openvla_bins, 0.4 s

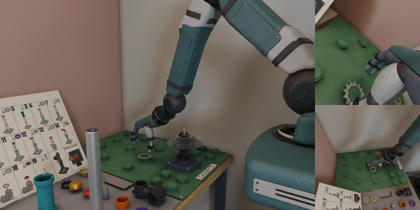R -57 152 969, -11 94 32, -69 -31 65, 65, tips 15 7 124, 21 86 125, 4 86 125. Base. Camera 405, -1 -98 -20

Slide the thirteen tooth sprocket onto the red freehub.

128 144 132 128 128 128 173 128 128 128 128 128 128 128 128 128 128 128 128
